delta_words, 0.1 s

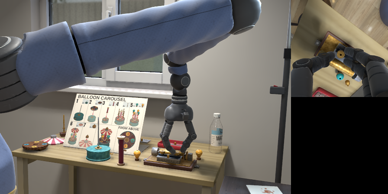R 132 370 1253, 0 100 1, -98 0 -18, 22, tips 0 -23 176, 15 22 178, -15 21 178. Camera 446, 0 14 99, 100 -2 0

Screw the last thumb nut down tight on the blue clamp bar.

R down 1 away 1 ccw 23 open 1t500500500i500500500m500500500
